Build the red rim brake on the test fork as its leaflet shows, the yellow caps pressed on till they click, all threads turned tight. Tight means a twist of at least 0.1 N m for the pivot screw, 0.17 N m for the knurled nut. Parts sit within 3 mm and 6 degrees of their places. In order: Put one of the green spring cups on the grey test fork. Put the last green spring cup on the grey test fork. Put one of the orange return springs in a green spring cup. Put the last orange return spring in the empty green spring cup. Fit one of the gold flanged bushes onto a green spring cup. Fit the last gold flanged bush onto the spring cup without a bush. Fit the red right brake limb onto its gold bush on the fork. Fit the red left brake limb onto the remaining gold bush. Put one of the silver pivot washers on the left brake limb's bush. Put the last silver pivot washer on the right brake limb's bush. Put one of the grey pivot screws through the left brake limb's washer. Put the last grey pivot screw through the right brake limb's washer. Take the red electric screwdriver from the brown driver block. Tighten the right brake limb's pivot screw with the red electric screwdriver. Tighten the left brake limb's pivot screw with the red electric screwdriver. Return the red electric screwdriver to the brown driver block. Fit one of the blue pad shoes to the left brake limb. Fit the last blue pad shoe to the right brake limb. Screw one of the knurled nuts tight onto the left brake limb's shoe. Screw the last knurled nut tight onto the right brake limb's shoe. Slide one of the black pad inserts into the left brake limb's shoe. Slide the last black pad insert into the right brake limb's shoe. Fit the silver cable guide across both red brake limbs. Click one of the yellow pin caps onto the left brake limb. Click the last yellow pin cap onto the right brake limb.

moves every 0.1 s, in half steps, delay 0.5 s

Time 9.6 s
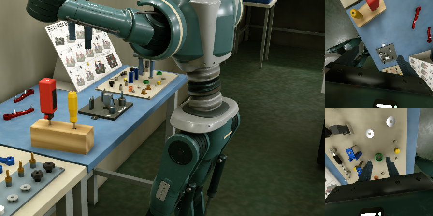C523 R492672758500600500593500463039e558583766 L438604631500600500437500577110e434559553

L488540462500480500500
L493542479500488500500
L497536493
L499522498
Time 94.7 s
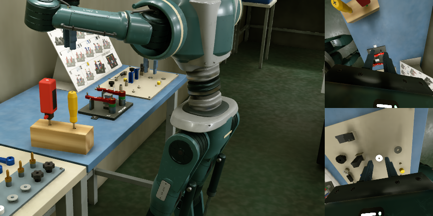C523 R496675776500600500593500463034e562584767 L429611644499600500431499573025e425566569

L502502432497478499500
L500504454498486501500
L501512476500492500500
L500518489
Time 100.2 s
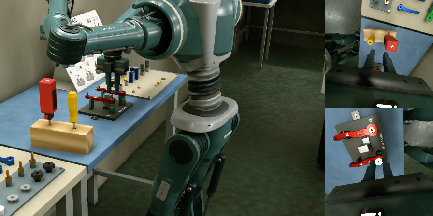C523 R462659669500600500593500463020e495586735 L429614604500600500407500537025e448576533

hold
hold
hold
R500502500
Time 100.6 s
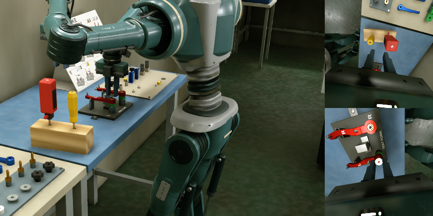C523 R462662668500600500593500463020e494587733 L430614604500600500407500537025e448576533

R500506500
R501508502
R501510502
R500510500
R499510498
R500508500
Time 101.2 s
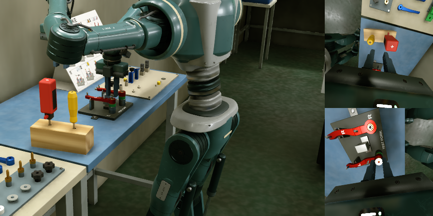C523 R462663669500600500593500463020e494587733 L430614604500600500407500537025e448576533

hold
hold
R500502500500500500510
hold
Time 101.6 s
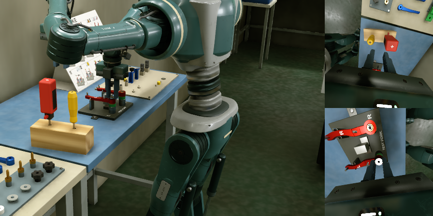C523 R462665669500600500593500463020e494588733 L430614604500600500407500537025e448576533

hold
hold
R501488502
R502470504
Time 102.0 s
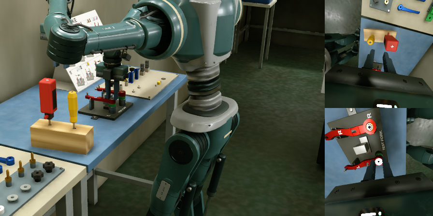C523 R462665669500600500593500463020e494589733 L430614604500600500407500537025e448576533

R505462511
R512470523
R519480544500500500504
R527492560
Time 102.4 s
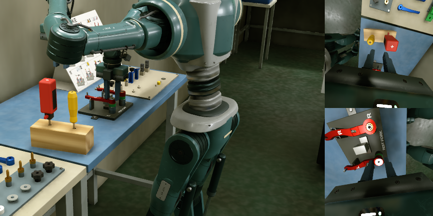C523 R462666669500600500593500463030e494588733 L430614604500600500407500537025e448576533

R536498576
R543500591
R546500600
R548502603e592486563
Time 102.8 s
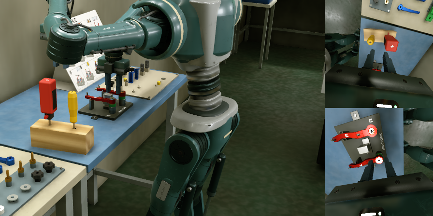C523 R463659671499600500593501463030e496585736 L429614604500600500407500537025e448576533

R547502602e598480558
R547500602
R548500603
R548500603
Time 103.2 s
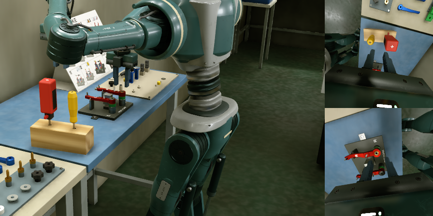C523 R471658687499600500593501463034e508583749 L429614604500600500407500537025e448576533

R547500602
R547500602
R547500602
R547500602
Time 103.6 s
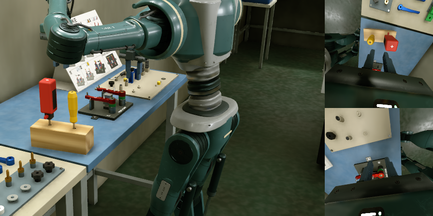C523 R481658709499600500593501463034e530580762 L429614604500600500407500537025e448575533

R545500602
R546500604
R544504599
R541510587
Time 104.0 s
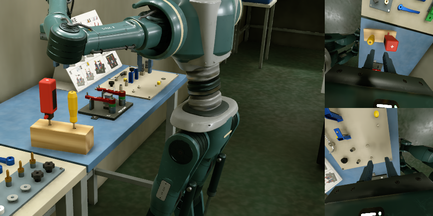C523 R493658734499600500593500463034e559579767 L430614604500600500407500537025e448575533

R534524575
R527542558e508502499
R520558542e494502502
R508560525
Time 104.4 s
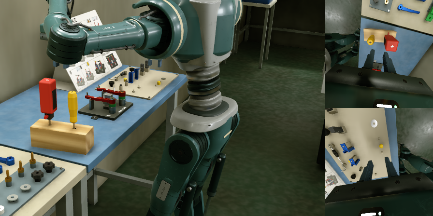C523 R502658754500600500593500463034e573579766 L430614604500600500407500537025e448575533

R505556511500500500500
R501544502
R500528500
R500514500
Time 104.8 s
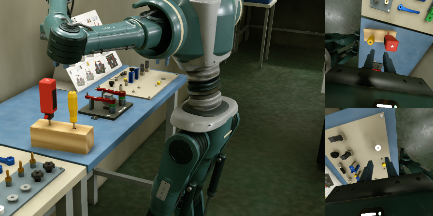C523 R511665771500600500593500463034e579580764 L430614604500600500407500537025e448575533

R499506498
R499502498
hold
hold
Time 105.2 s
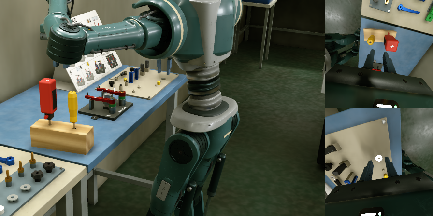C523 R512675773500600500593500463034e576582765 L429614604500600500407500537025e448575533

hold
hold
R500514500
R500524500
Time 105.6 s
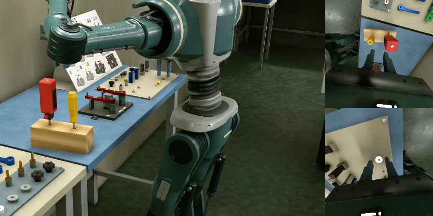C523 R512677773500600500593500463034e575583765 L430614604500600500407500537025e448575533

R502520499
hold
hold
R500500500500500500466
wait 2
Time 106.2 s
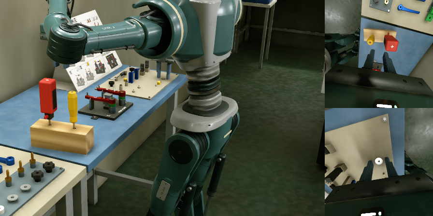C523 R512680773500600500593500463034e574583765 L429614604500600500407500537025e448575533

hold
hold
hold
hold
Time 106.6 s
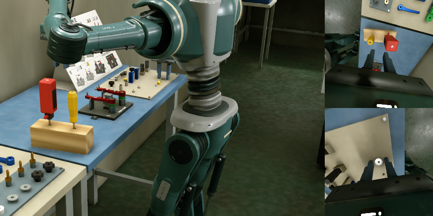C523 R512681773500600500593500463027e574584765 L430614604500600500407500537025e448575533

hold
R500476500
R500448500
R498428496
R495422487
R485428469
R476442449
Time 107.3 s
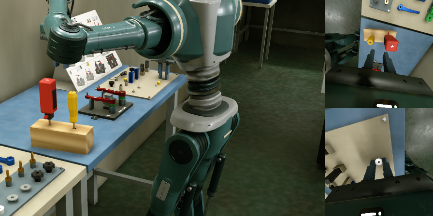C523 R512681773500600500593500463021e574584765 L430614604500600500407500537025e448575533

R468466433
R462484425e459490511 Le501500502
R458496411e445490513
R454498402500500500500e431494512
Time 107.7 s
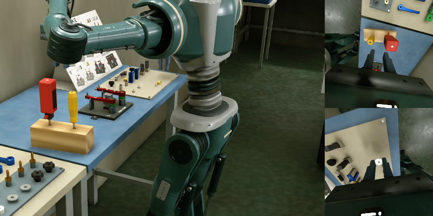C523 R511665771500600500593500463021e580580764 L430614604500600500407500537025e448575533

R452500397e417498509
R451500399e411500505
R451500399e404500499
R450500397e397502492
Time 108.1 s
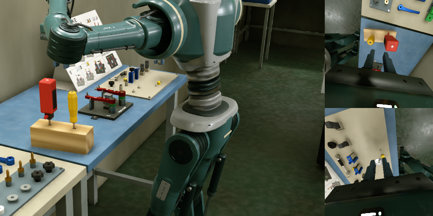C523 R504658759500600500593500463021e575579765 L430614604500600500407500537025e448575533

R450500397e390504481
R451500399e391506474
R450500397e391506463
R451500399
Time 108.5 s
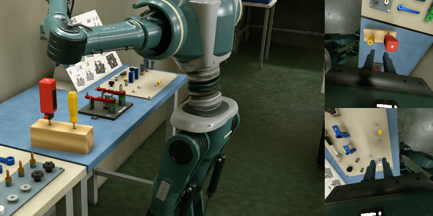C523 R493658735500600500593500463021e553578767 L429614604500600500407500537025e448575533

R454500407
R461500417
R470506434
R479514455500500500500
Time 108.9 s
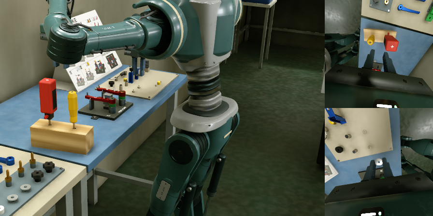C523 R482658712500600500593500463021e529579761 L429614604500600500407500537025e448575533

R488522477
R494526492
R497520499
R500510500
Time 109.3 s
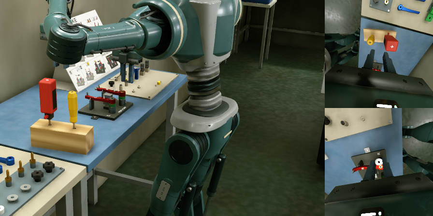C523 R473658695500600500593500463021e514581754 L429614604500600500407500537025e448575533

hold
hold
hold
hold
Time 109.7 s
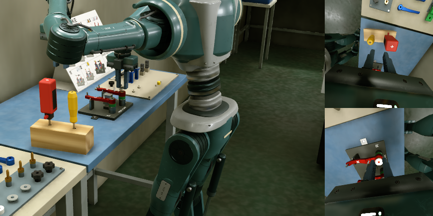C523 R470662688500600500593500463021e508584749 L429614604500600500407500537025e448575533

hold
hold
R499504498
R499506498
R500510500
R500508500
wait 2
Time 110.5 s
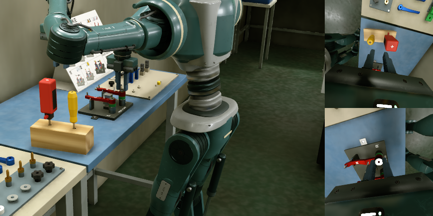C523 R470664688500600500593500463021e508585749 L430614604500600500407500537025e448575533

R500500500500500500510
hold
hold
hold
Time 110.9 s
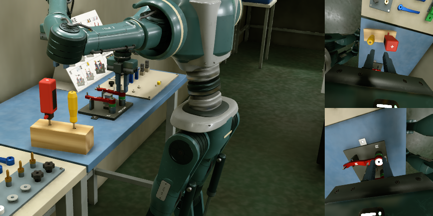C523 R470665688500600500593500463021e508586748 L430614604500600500407500537025e448575533

R500496500
R501482502
R500466504
R499466518
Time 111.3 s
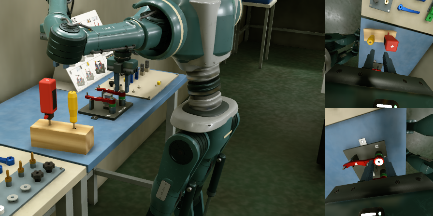C523 R470665688500600500593500463031e508586748 L430614604500600500407500537025e448575533

R497474534500500500493
R495486550
R493494566
R490500585
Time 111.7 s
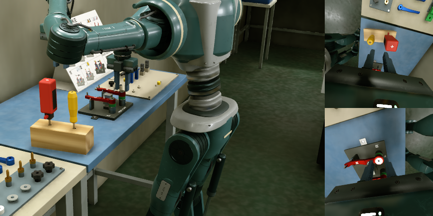C523 R470662689500600500593500463031e508584749 L429614604500600500407500537025e448575533

R488500601e553486532
R489500602
R489502598
R491512586500500500500
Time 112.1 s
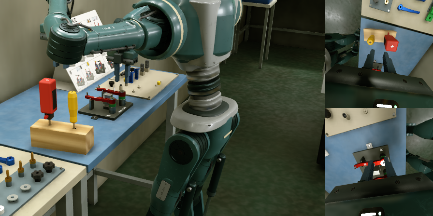C523 R469658697500600500593500463031e513582753 L429614604500600500407500537025e448575533

R493524570
R495542550
R497552534
R496546517
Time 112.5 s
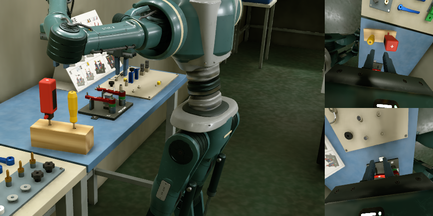C523 R467658718500600500593500463024e524580759 L430614604500600500407500537025e448575533

R498536505
R500522500
R500510500
hold
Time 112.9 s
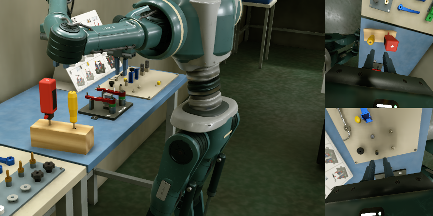C523 R466666732500600500593500463024e529584762 L430614604500600500407500537025e448575533

hold
hold
hold
hold
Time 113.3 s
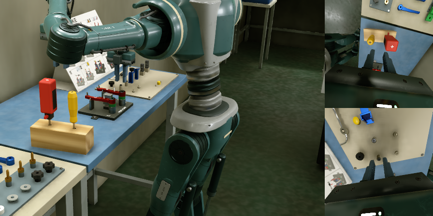C523 R465671733500600500593500463024e529586761 L429614604500600500407500537025e448575533

R500510500
R500518500
R500518500
R500514500
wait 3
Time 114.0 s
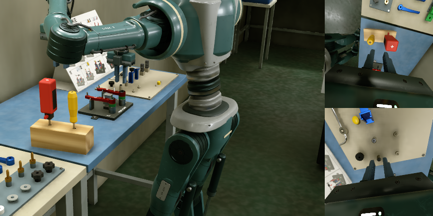C523 R465673733500600500593500463024e528587761 L430614604500600500407500537025e448575533

R500500500500500500477
hold
hold
hold
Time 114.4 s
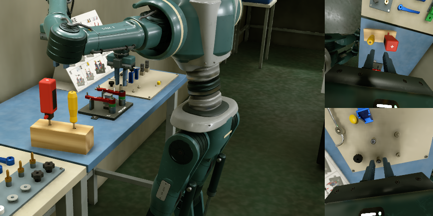C523 R466675733500600500593500463024e528588760 L430614604500600500407500537025e448575533

hold
hold
hold
hold
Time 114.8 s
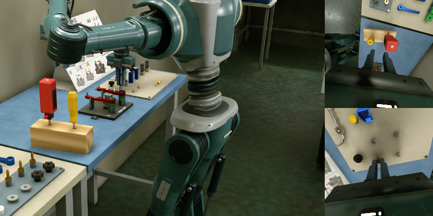C523 R466675733500600500593500463010e528588760 L430614604500600500407500537025e448575533

R500478500
R499454498
R500436494
R500430485e504460505
R499434468
R498446449
R496466434
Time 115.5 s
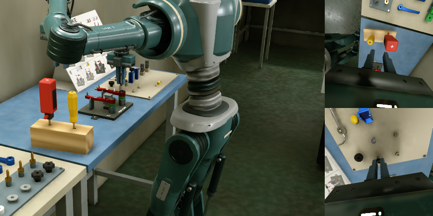C523 R465672733500600500593500463010e528588761 L429614604500600500407500537025e448575533

R496484424
R497494410
R497498399
R495500396
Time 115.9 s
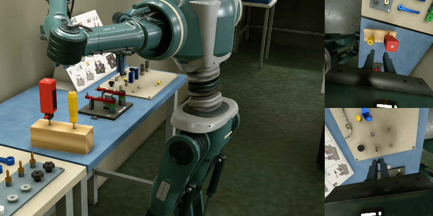C523 R465657726500600500593500463010e528579761 L430614604500600500407500537025e448576533

R495500396
R495500396
R495500396
R495500405e444504443
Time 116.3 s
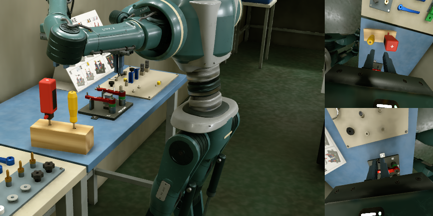C523 R464654710500600500593500463010e521578758 L430614604500600500407500537025e448576533

R496502419e451498445
R498508438e463502455
R499512457e475510467
R499516477e489516483 Le500498500
